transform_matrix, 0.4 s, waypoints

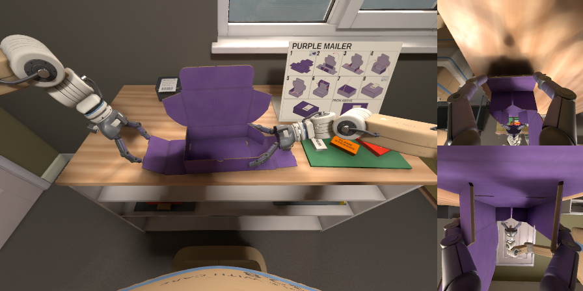R 466 -101 51, 0 93 -38, -100 0 0, 126, tips 0 -86 139, 0 81 141. L 450 255 56, 1 -37 -93, 100 3 0, 83, tips 0 50 146, 0 -49 146. Base. Head 0 50. Camera 111 0 474, 64 0 -77, 0 -100 0
right matrix: 0.001 -1.000 -0.001 0.466 -0.375 -0.001 0.927 -0.101 -0.927 -0.001 -0.375 0.051; gripper: 0.126; thumb: 0.000 -0.086 0.139; index: 0.000 0.081 0.141
left matrix: -0.025 1.000 0.007 0.450 0.928 0.026 -0.371 0.255 -0.371 -0.003 -0.929 0.056; gripper: 0.083; thumb: 0.000 0.050 0.146; index: 0.000 -0.049 0.146
base: 0.000 0.000 0.000
head: -0.001 0.873

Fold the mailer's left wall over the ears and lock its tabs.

right matrix: -0.006 -1.000 0.011 0.465 -0.388 0.013 0.922 -0.093 -0.922 0.001 -0.388 0.049; thumb: 0.000 -0.072 0.145; index: 0.000 0.059 0.149
left matrix: -0.040 0.999 0.021 0.451 0.851 0.046 -0.523 0.228 -0.523 -0.003 -0.852 0.071; gripper: 0.085; thumb: 0.000 0.050 0.145; index: 0.000 -0.051 0.147
base: 0.000 0.000 -0.001
head: -0.004 0.872
